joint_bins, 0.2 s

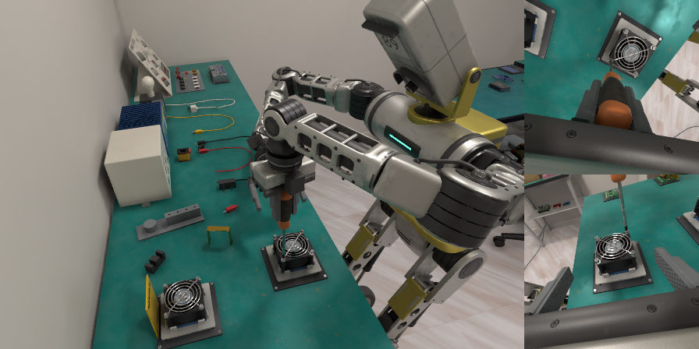R joints 87 68 -103 121 -33 29 -75, 382 -81 125, 11 92 -38, 99 -12 0, 110. L joints 115 21 -95 89 -67 94 -14, 432 49 220, 0 1 -100, -99 -13 0, 29. Torso joints 367. Base. Camera 649 517 694, -28 -76 -59, -93 37 -3

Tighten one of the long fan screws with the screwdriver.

127 128 128 128 128 128 127 255 122 130 135 130 122 132 45 1 129 128 128 128
